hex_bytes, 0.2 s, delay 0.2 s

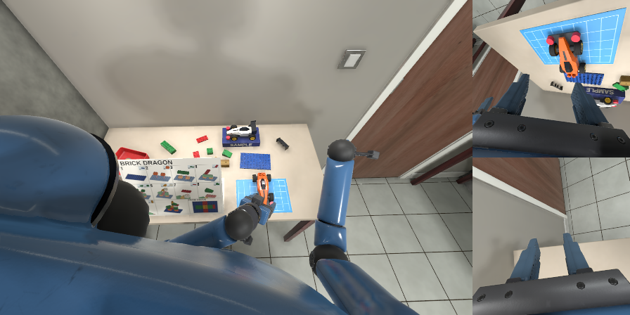R 438 629 423, 52 74 43, 8 46 -88, 39. L 99 666 241, 41 74 54, -87 13 48, 68. Base. Camera 837, 0 84 55, 100 0 0

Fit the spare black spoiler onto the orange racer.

80380180580080080097280080080080080080046F8CE60F6A8
